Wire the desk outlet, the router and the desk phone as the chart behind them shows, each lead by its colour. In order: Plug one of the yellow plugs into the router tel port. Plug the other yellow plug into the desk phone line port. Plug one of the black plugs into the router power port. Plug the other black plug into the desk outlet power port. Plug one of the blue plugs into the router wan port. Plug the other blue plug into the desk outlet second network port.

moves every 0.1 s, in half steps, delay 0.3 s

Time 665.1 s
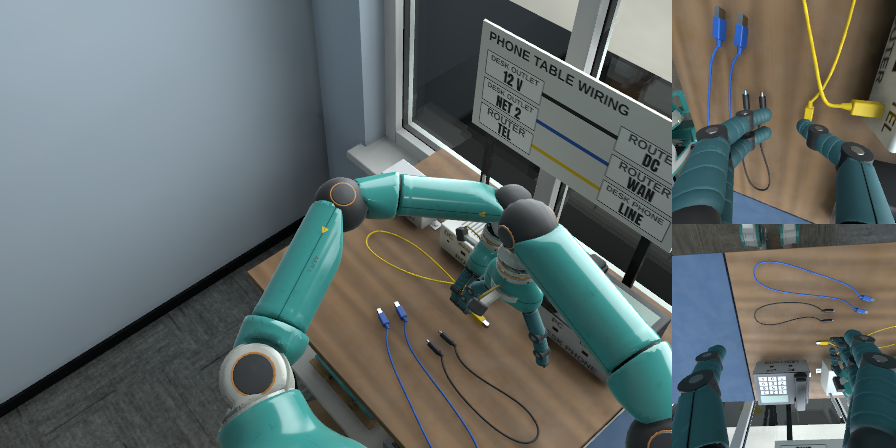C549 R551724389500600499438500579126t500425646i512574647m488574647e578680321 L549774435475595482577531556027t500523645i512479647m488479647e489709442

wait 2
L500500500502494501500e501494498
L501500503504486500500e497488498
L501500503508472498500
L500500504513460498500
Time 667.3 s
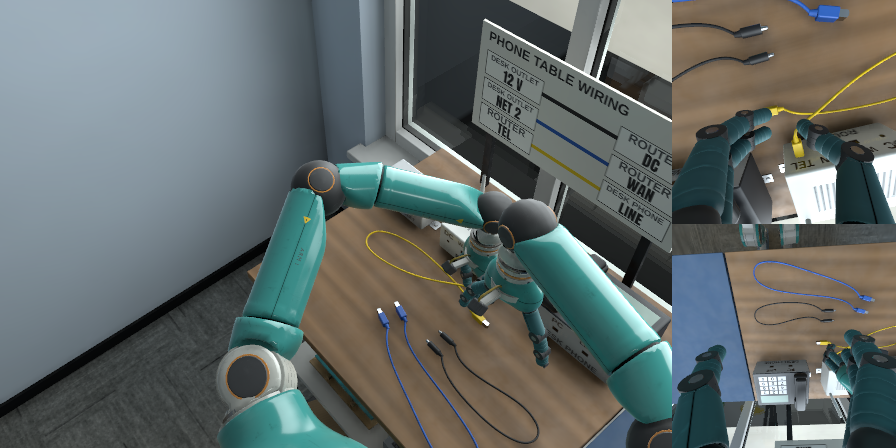C549 R551724389500600499438500579126t500425646i512574647m488574647e578680321 L550774441494600506454492588027t500523645i512479647m488479647e480698442

L502500501503492499500
L500500500
L500500500500500500500
hold
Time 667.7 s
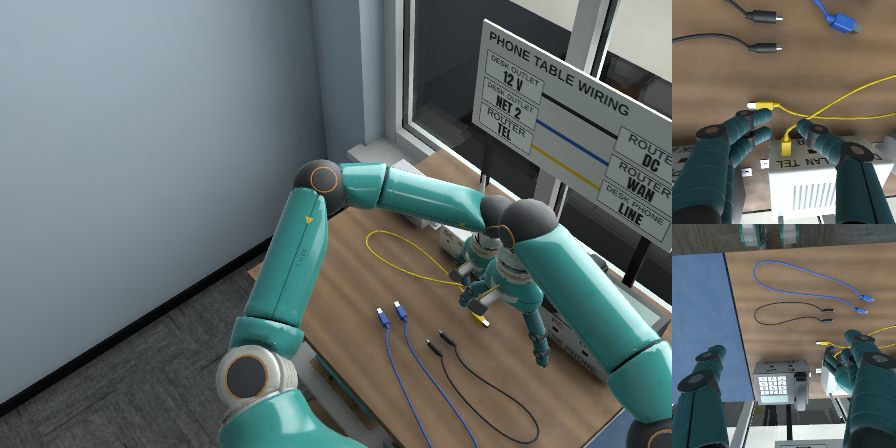C549 R551724389500600499438500579126t500425646i512574647m488574647e578680321 L551774441494599509443489582027t500523645i512479647m488479647e481697442

L500502500
L497516501
L497534501e503508502
L496548503e508512502
L496550500
L496542500
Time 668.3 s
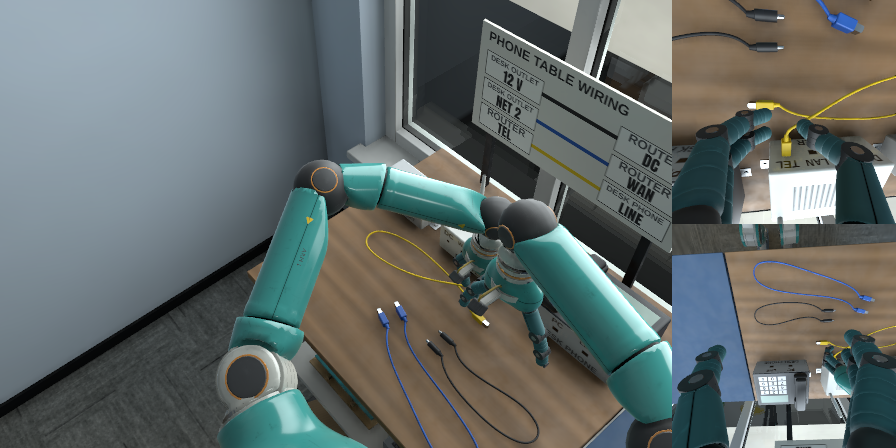C549 R551724389500600499438500579126t500425646i512574647m488574647e578680321 L551776441494599509443490582027t500523645i512479647m488479647e482698442

L498532499
L497518498
L488512493
L477512487m500498501
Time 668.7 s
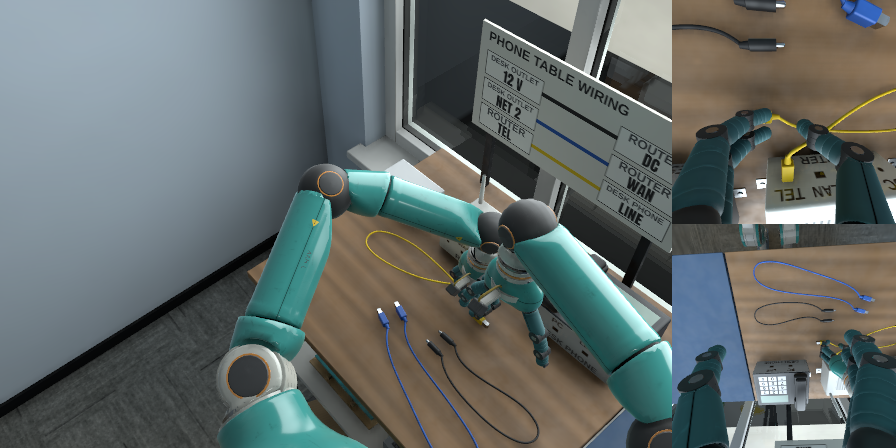C549 R551724389500600499438501579126t500425646i512574647m488574647e578680321 L550786441494599509443490582026t500523645i512479647m488479646e483702443

L471510482m500496502
L473506483m500494503
L480500487m500492504
L488490493m500491504
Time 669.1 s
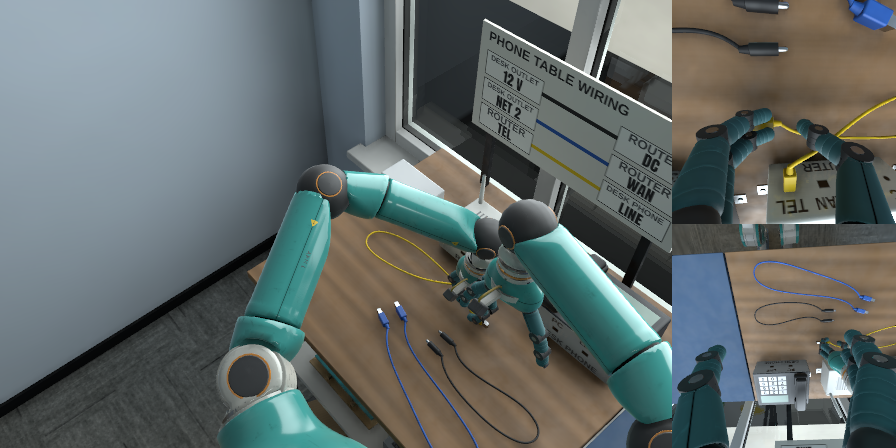C549 R551724389500600499438500579126t500425646i512574647m488574647e578680321 L548787439495600509443490582025t500523645i512479647m488483644e480701443

L498480499m500495502
L503482499m500501499
hold
hold
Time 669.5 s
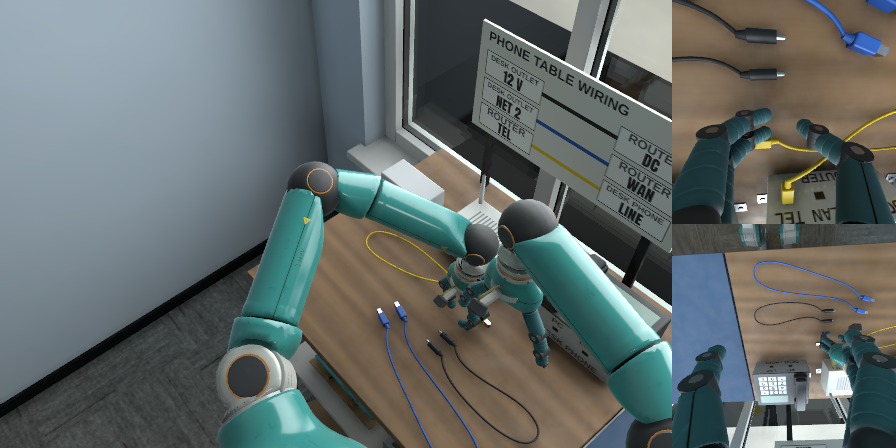C549 R551724389500600499438500579126t500425646i512574647m488574647e578680321 L544785437494599509443490582028t500523645i512479647m488476648e478700444

hold
L500500500497508501500m500501500
L500500500495516502500
L502500501493528501500
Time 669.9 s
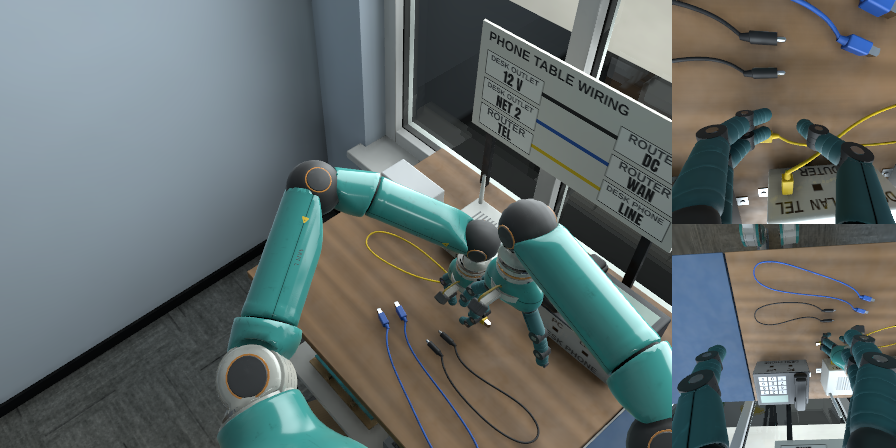C549 R551724389500600499438500579126t500425646i512574647m488574647e578680321 L544784437494599508444490582027t500523645i512479647m488478647e478699444

L504500500490538501500
L505500498487544502500
L504502500486548501500
L504500500486548501500
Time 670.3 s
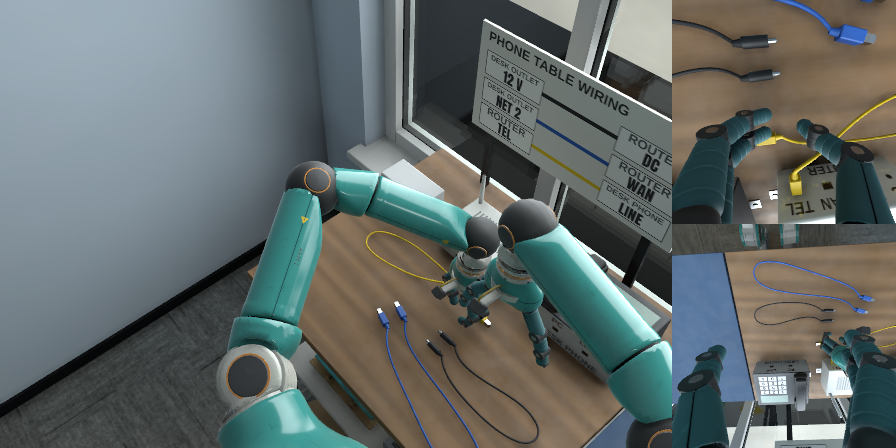C549 R551724389500600499438500579126t500425646i512574647m488574647e578680321 L545784437494600503465495593027t500523645i512479647m488479647e477701444

L504500500485548503500e510506499
L505500498485548503500
L505502498487548502500
L505502498487550502500
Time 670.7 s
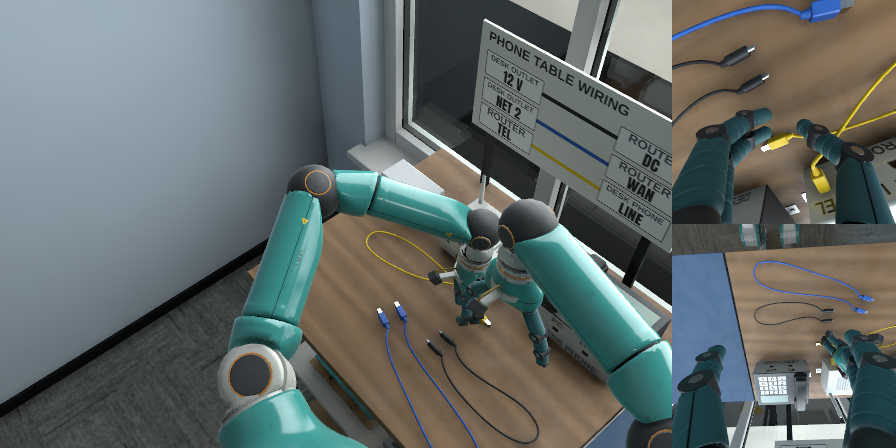C549 R551724389500600499438501579126t500425646i512574647m488574647e578680321 L546784436492599494500506600027t500523645i512479647m488479647e478703445

L504502500486550501500
L507500499486548501500
L507502499487548502500
L508500498486548501500
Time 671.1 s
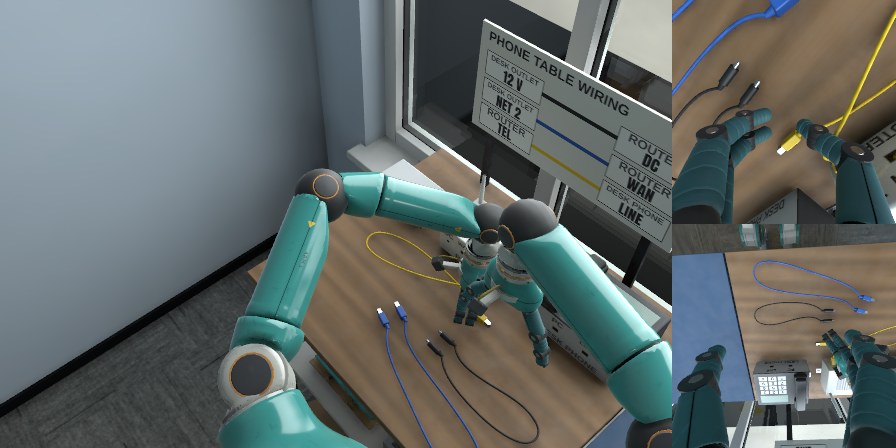C549 R551724389500600499438500579126t500425646i512574647m488574647e578680321 L547784436487599489532515594027t500523645i512479647m488479647e481707445

L507502499485548503500
L507502499487548502500t500501501
L507502499487544502500
L506500497490532501500
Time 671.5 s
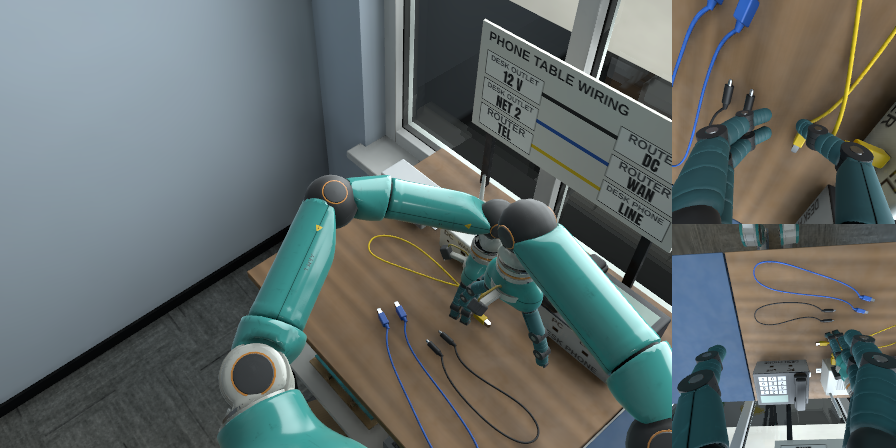C549 R551724389500600499438501579126t500425646i512574647m488574647e578680321 L548785436479596483565526571026t500522645i512479647m488479647e486710444

L504500497495522502500
L503500499t500502500
L503500499500504500500
hold
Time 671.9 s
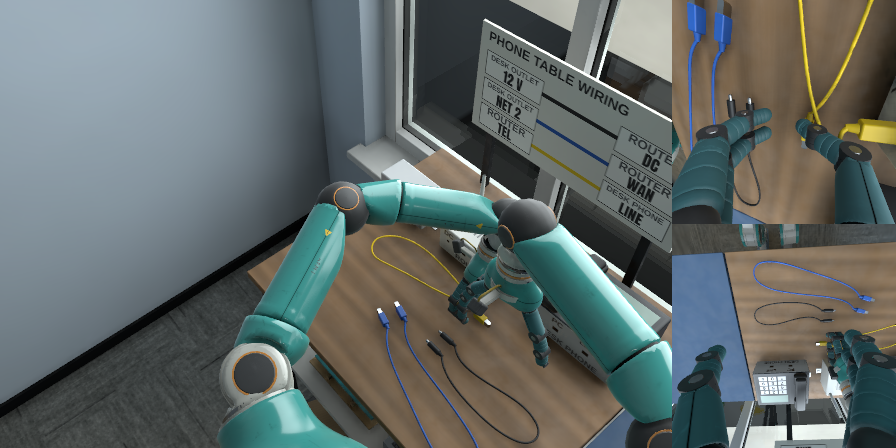C549 R551724389500600499438501579126t500425646i512574647m488574647e578680321 L548785436474595482578531554026t500522646i512479647m488479647e490713443

hold
L500490500
L500478500
L500462500
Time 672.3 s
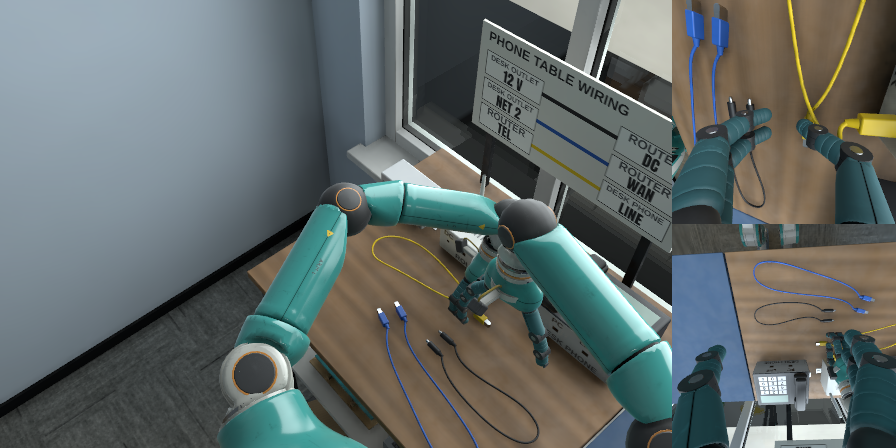C549 R551724389500600499438501579126t500425646i512574647m488574647e578680321 L549784435474595482578531554027t500523646i512479647m488479647e490713443

L500452500
L500458500
L500472500t500499500e496482495
L500488500e500486496
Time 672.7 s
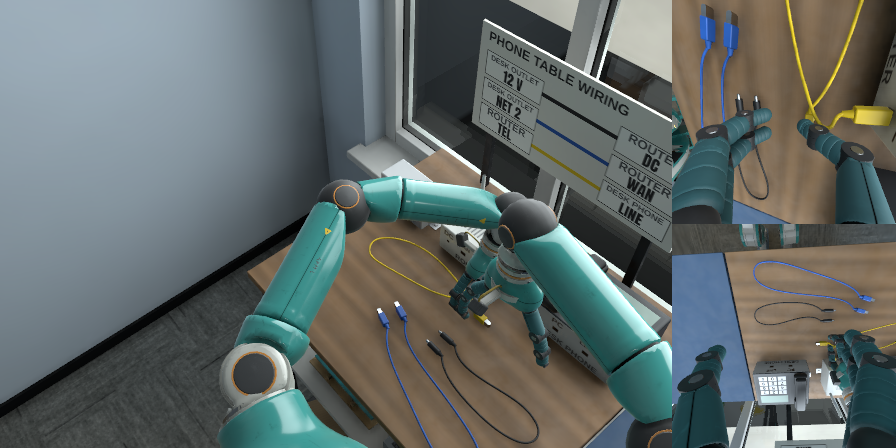C549 R551724389500600499438500579126t500425646i512574647m488574647e578680321 L549776435474595483579531554028t500523646i512479647m488479647e489709442

Le501496498
L500500500
hold
L500502500501500498500t500499500m500501500
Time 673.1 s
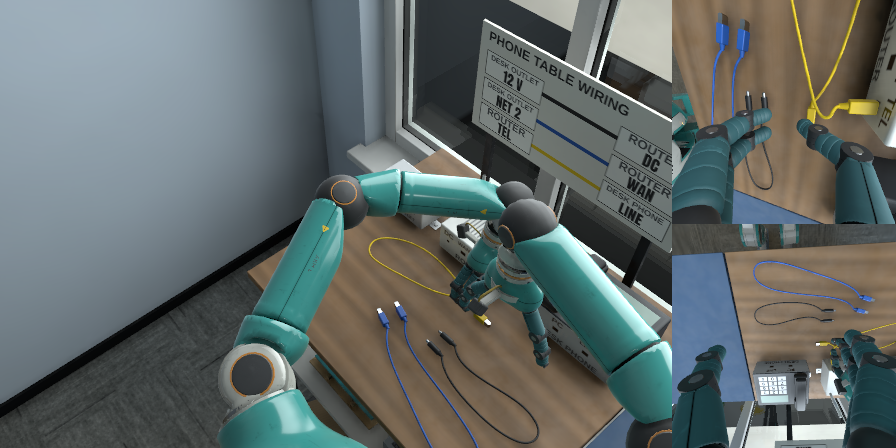C549 R551724389500600499438500579126t500425646i512574647m488574647e578680321 L549773435474595483578531554027t500523646i512479647m488479647e489707442

L504510500503500495500t500495499i500503499m500504499
L509520500509500489500t500499500i500501500m500501500
L514536503513500480500i500501500
L519546504518500476500
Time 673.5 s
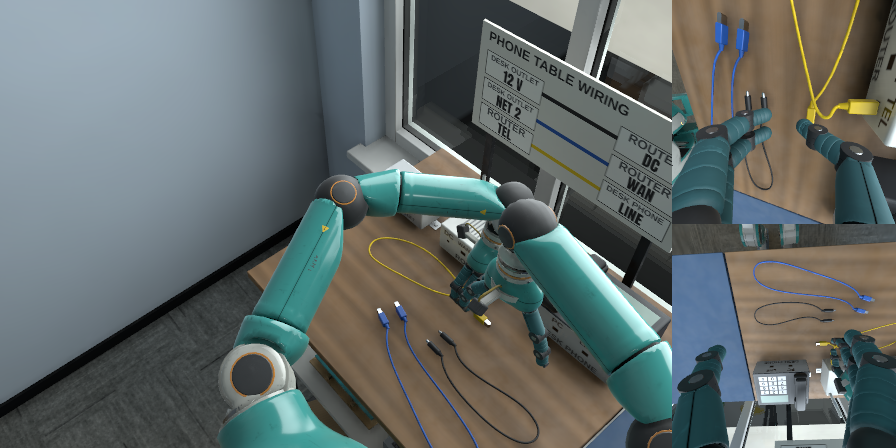C549 R551724389500600499438500579126t500425646i512574647m488574647e578680321 L549774436476596483579529554025t500521646i512479646m488480647e489707442

L519550504519500474500
L517548503516500475500
L511540501509500484500
L505528498504500493500
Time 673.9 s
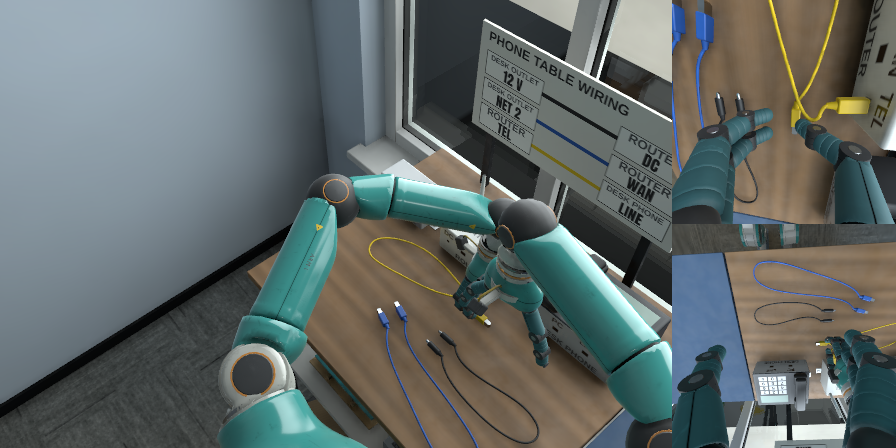C549 R551724389500600499438500579126t500425646i512574647m488574647e578680321 L554785436495600497583506556024t500521646i512480646m488480647e484708444

L503518499
L500512500
L500506500
hold
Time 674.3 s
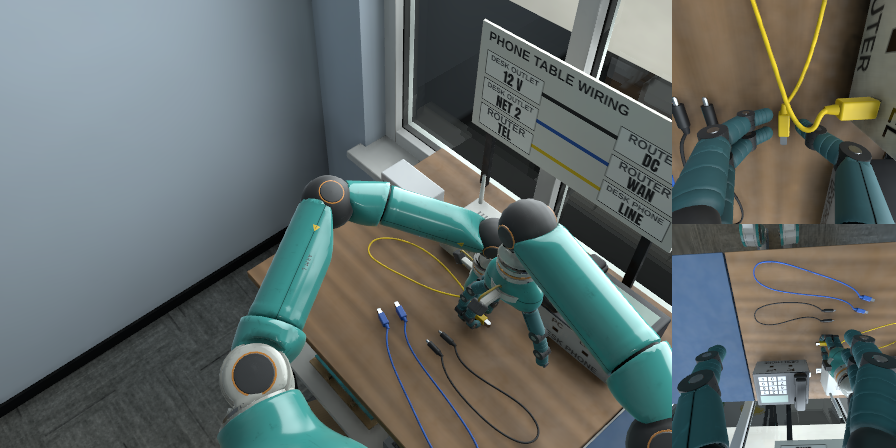C549 R551724389500600499438500579126t500425646i512574647m488574647e578680321 L555790436500600500583500556024t500521646i512480646m488480647e483711445

hold
Lt500495500i500504500m500505500
hold
Li500505500m500505500
Lt500495500i500505500m500505500
Lt500495500m500505500
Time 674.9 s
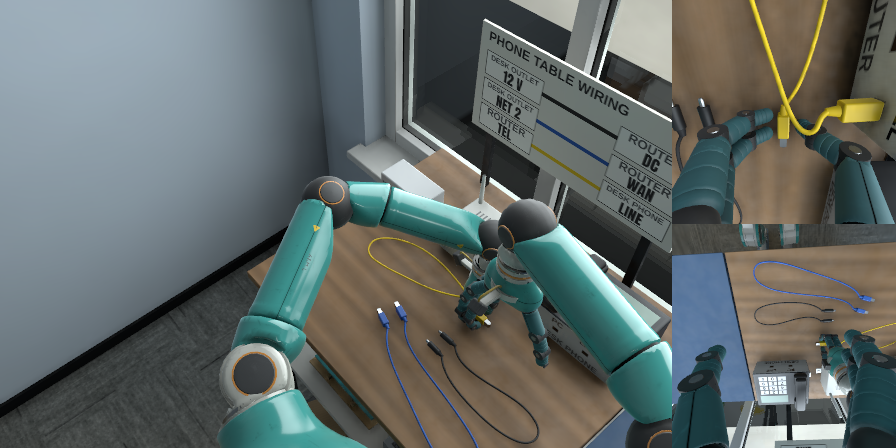C549 R551724389500600499438500579126t500425646i512574647m488574647e578680321 L555790436500600500583500556021t500520646i512481646m488482647e483711445

Lt500495500i500505500m500505500
Lt500495500i500505500m500505500
Lt500499500i500501500m500501500
Lt500495498i500502499m500503499
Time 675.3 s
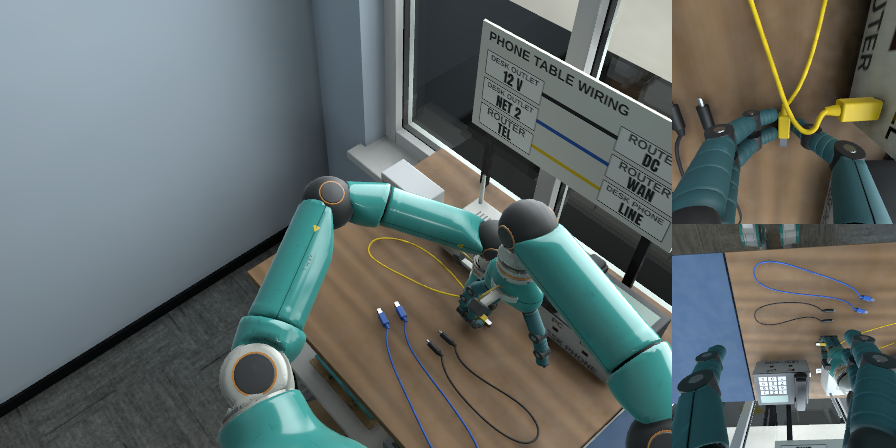C549 R551724389500600499438500579126t500425646i512574647m488574647e578680321 L555790436501600500583499556011t500515646i512486647m488487647e483711445

Lt500491496i500505497m500506497
Lt500489495i500507497m500508496
L497506501
L495504497t500490496
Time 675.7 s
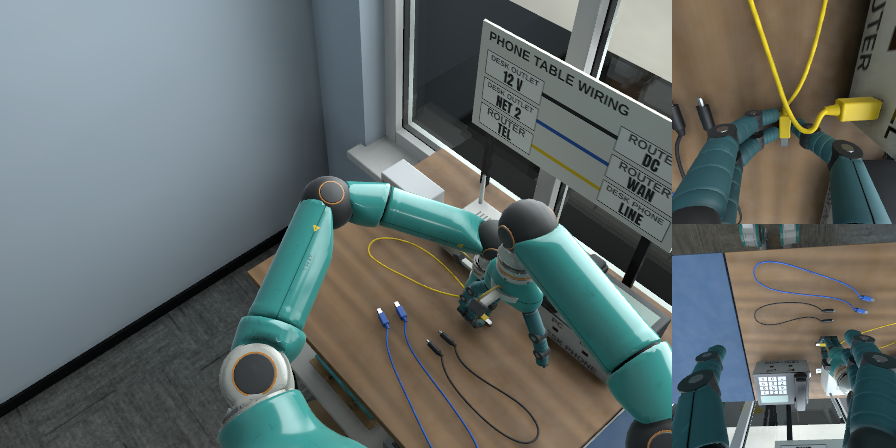C549 R551724389500600499438500579126t500425646i512574647m488574647e578680321 L555790436501600500583499556009t500514646i512487647m488488647e483711445

L490504490
L483504481
L479504472
L477504471
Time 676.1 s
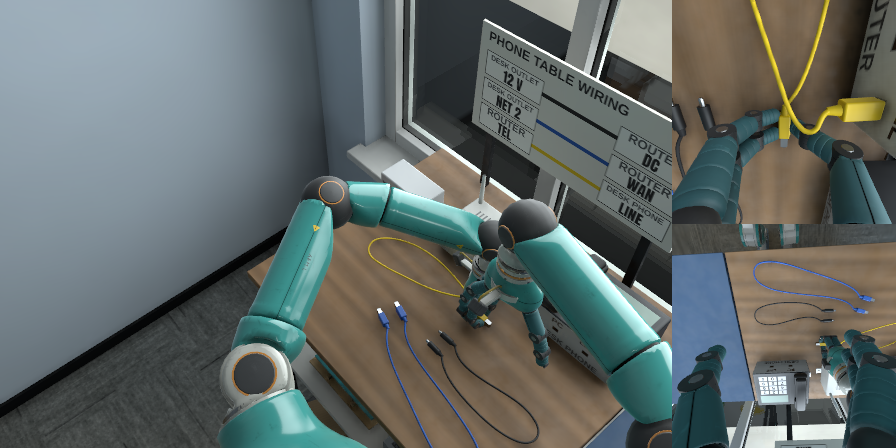C549 R551724389500600499438500579126t500425646i512574647m488574647e578680321 L554791435500600500583500556008t500514645i512488646m488489646e482711446

L481504476
L487506486
L492506493
hold
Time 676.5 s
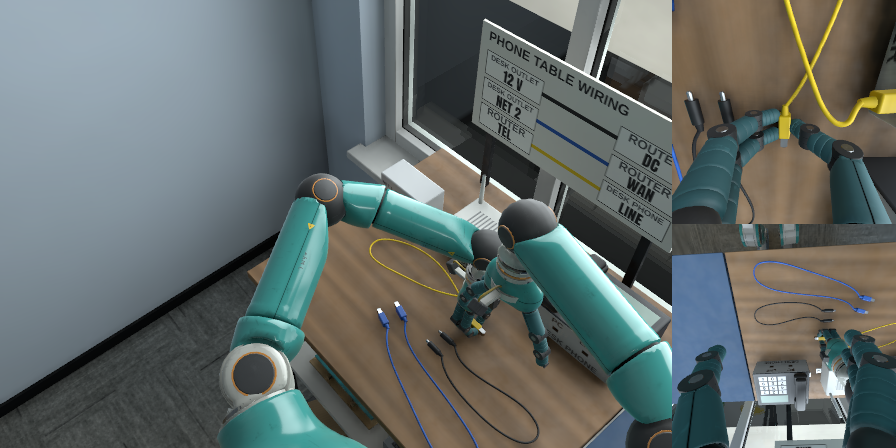C549 R551724389500600499438500579126t500425646i512574647m488574647e578680321 L550790430501600500583499556008t500514645i512488646m488489646e480710446

hold
hold
L500500500500500500500
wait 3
Lt500494498i500504499m500505499
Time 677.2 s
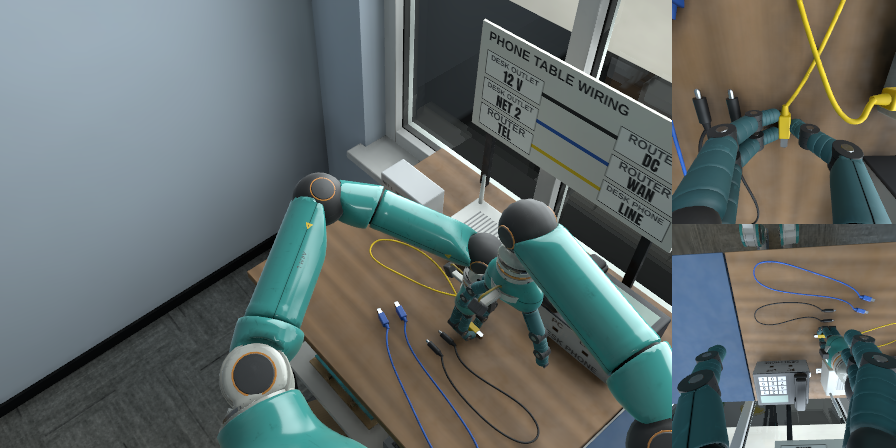C549 R551724389500600499438500579126t500425646i512574647m488574647e578680321 L550790430501600500583499556008t500514645i512488646m488488646e479709446

Lt500499500i500501500m500501500
Lt500501500i500499500m500499500
Lt500502500i500497500m500497500
Lt500504500i500496500m500496500
Lt500506500i500493500m500493500
Lt500508500i500493500m500492500
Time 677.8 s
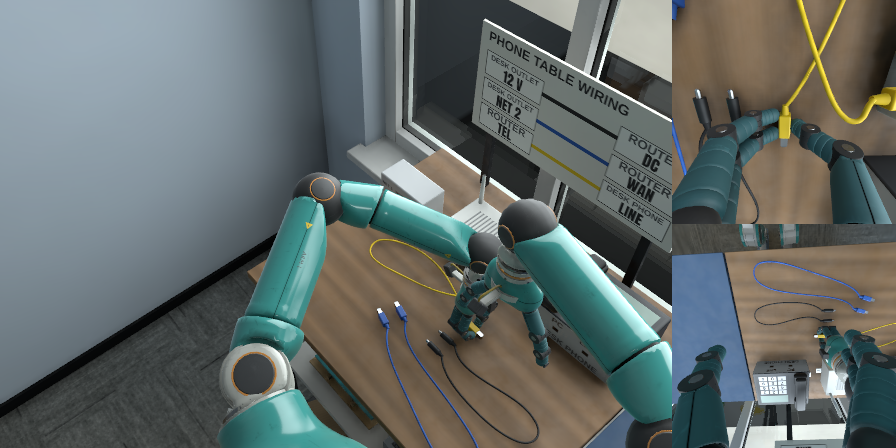C549 R551724389500600499438500579126t500425646i512574647m488574647e578680321 L550790430501600500583499556011t500515646i512486647m488487647e479709446

Lt500508500m500494500
Lt500504500
Lt500501500
Lt500498500
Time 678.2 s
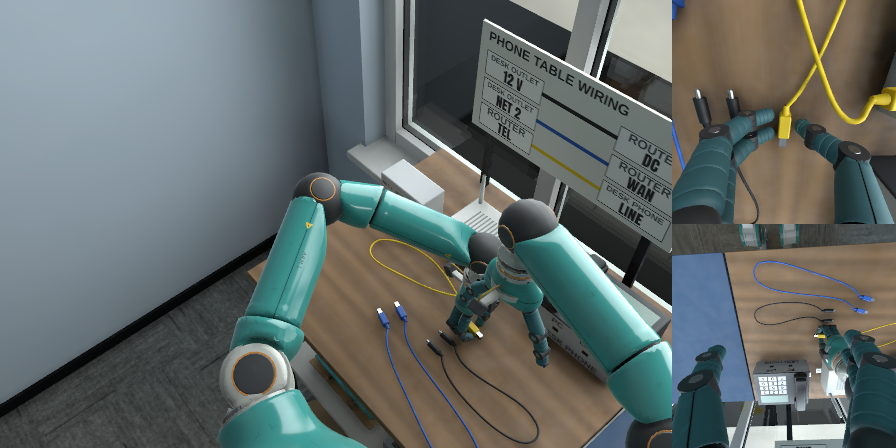C549 R551724389500600499438500579126t500425646i512574647m488574647e578680321 L550790430501600500583499556027t500524646i512479646m488479647e479709446

L498498499499500502500m500499500
L498492499496500507500
L502484505490500513500
L506480510487500520500
L507482516483500527500
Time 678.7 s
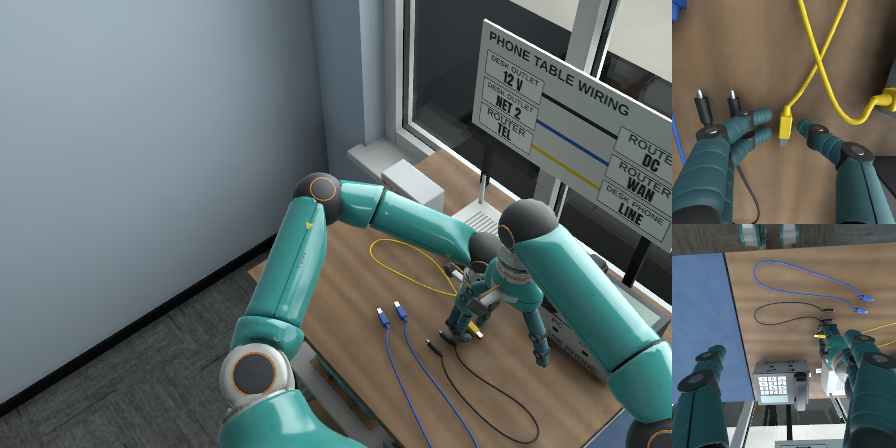C549 R551724389500600499438501579126t500425646i512574647m488574647e578680321 L550789430497600498583504556027t500522645i512479646m488478647e480709446

L506484517480500528500
L506490515483500523500
L504494509490500513500
L503496504497500505500
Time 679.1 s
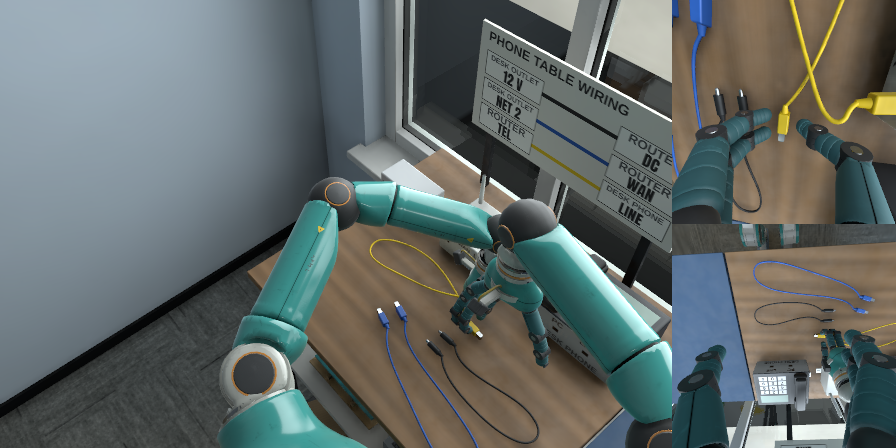C549 R551724389500600499438501579126t500425646i512574647m488574647e578680321 L550786432481597487580524555027t500522645i512479646m488478647e488712443

L500498500
hold
L500500500500500500500
Lt500495500i500504500m500505500
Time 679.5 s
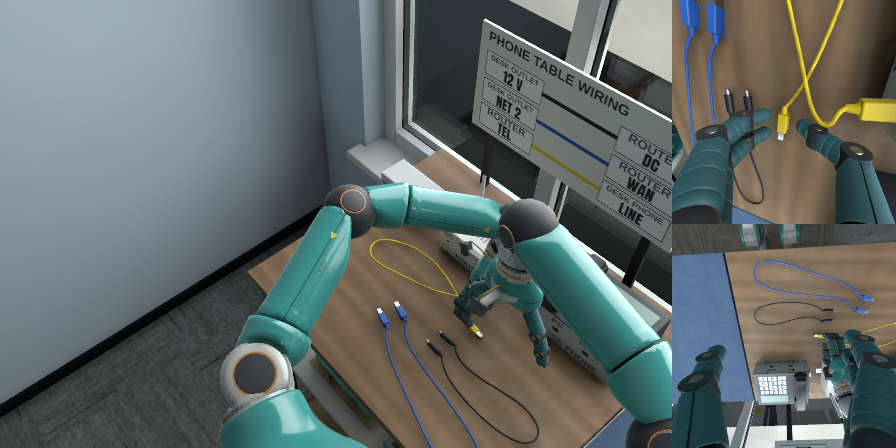C549 R551724389500600499438501579126t500425646i512574647m488574647e578680321 L551785433475595482579531554027t500522645i512479646m488478647e492713442

L500504500500502500500
L500506500500504500500t500495500i500505500m500505500
L503506499500504500500t500496500i500505500m500505500
L503506499500504500500t500498500i500501500m500502500
L501506498t500495498i500503499m500504499
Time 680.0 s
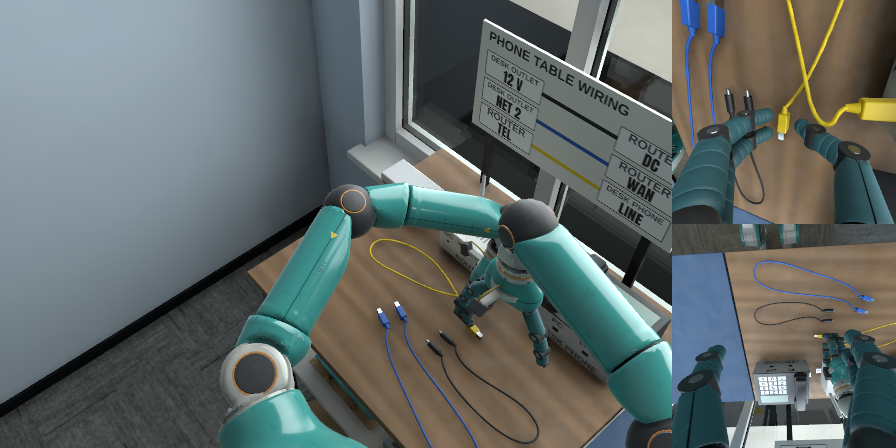C549 R551724389500600499438500579126t500425646i512574647m488574647e578680321 L551785433474595483579531553019t500518645i512481646m488482647e492713442

L501506498500502500500t500499500i500501500m500501500
L501506498500504500500t500496499i500503499m500503499
L503506499500504500500t500494498i500505498m500505498
L501506498t500501501i500500501m500500501
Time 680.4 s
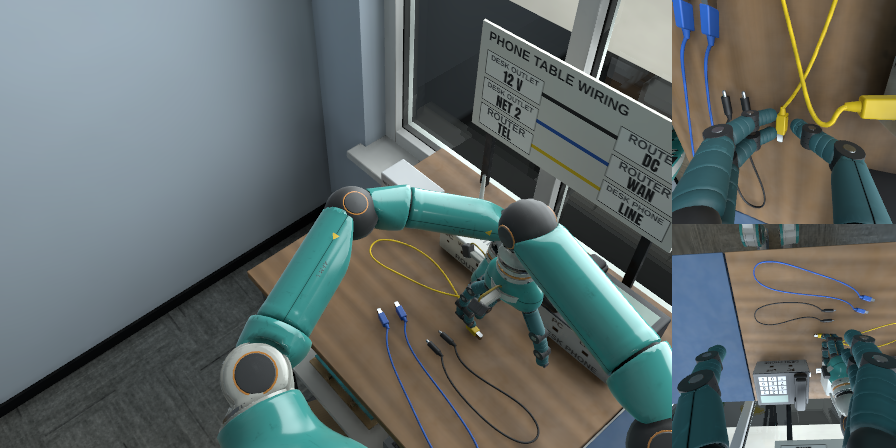C549 R551724389500600499438500579126t500425646i512574647m488574647e578680321 L551787433474595483580531551011t500514645i512485646m488486646e493714442

L501506498500502500500i500499501m500498501
L500504496
L500504496
L500506496t500501500
